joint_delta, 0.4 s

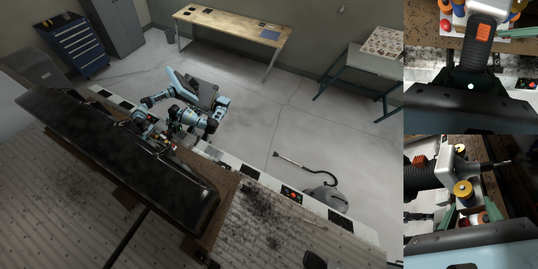R joints 118 32 -67 72 120 -75 -49, 617 -82 309, 1 78 -62, 100 -1 0, 56. L joints 143 12 -82 94 -85 96 -105, 494 -9 342, 31 -4 -95, -13 -99 0, 70. Torso joints 361. Base. Camera 936 524 1383, -44 -24 -87, -49 87 1

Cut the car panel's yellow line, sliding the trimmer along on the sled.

R495519509496504481485460 L500468498463494498492490
